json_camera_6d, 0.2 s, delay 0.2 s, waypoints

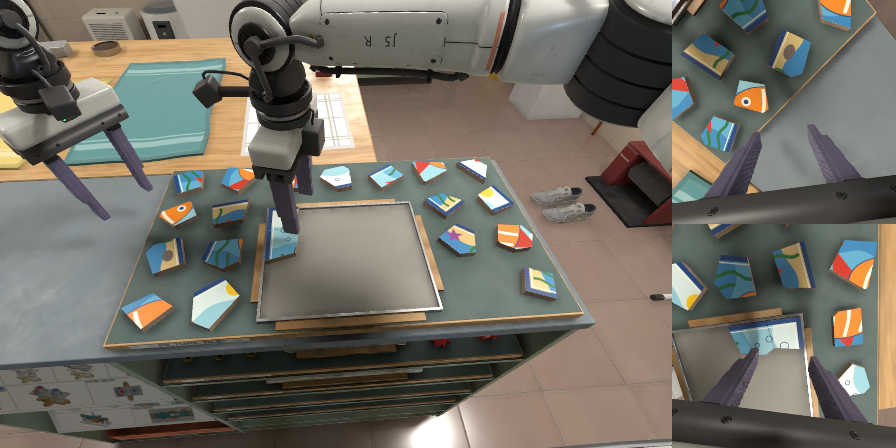R -60 -29 501, 1 61 79, 21 -78 59, 72. L -349 -45 507, 0 64 77, -55 64 -53, 67. Base. Head -5 50. Camera 437, 0 -64 -77
{"right": {"position": [-0.060, -0.029, 0.501], "rotation": [-0.978, -0.164, 0.133, 0.210, -0.777, 0.593], "gripper": 0.072}, "left": {"position": [-0.349, -0.045, 0.507], "rotation": [0.836, 0.424, -0.349, -0.549, 0.643, -0.534], "gripper": 0.067}, "base": [0.000, 0.000, 0.000], "head": [-0.084, 0.879]}

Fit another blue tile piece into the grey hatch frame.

{"right": {"position": [-0.030, -0.082, 0.545], "rotation": [-0.586, -0.625, 0.515, 0.810, -0.464, 0.359], "gripper": 0.072}, "left": {"position": [-0.324, -0.045, 0.507], "rotation": [0.833, 0.427, -0.352, -0.553, 0.640, -0.533], "gripper": 0.067}, "base": [0.000, 0.000, 0.000], "head": [-0.086, 0.877]}
